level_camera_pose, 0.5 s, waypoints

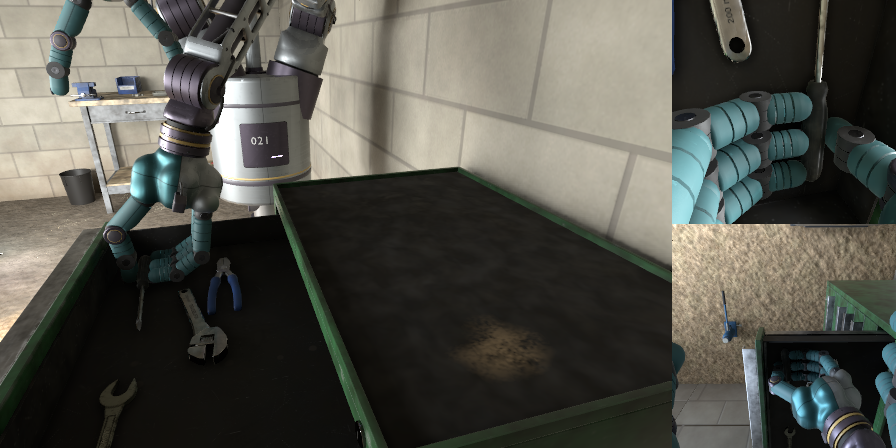R -422 58 858, 0 100 0, 97 0 26, 202, tips 0 -119 232, 37 116 235, 0 116 235, -37 116 235. L -332 384 663, -29 95 -11, -89 -31 -34, 13, tips 0 52 234, 37 11 213, 0 11 213, -37 11 213. Camera 395, 0 40 91, 100 1 0
R394514464500600500597500526202t500500500i500500500m500500500r500500500 L417596416471595489411469466013t500500500i500500500m500500500r500500500

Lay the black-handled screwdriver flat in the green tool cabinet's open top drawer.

R395514464500600500597500526202 L418597416473596489411471466040t500520500i500491507m500491507r500491507
